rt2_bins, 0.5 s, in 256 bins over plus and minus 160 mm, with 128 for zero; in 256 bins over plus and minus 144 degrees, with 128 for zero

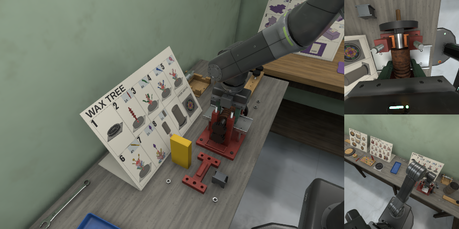R 470 -173 105, 0 0 -100, -100 0 0, 52. Camera 326 355 626, 42 -59 -69, -84 -54 -5

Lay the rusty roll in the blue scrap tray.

0 128 128 144 128 128 128 185
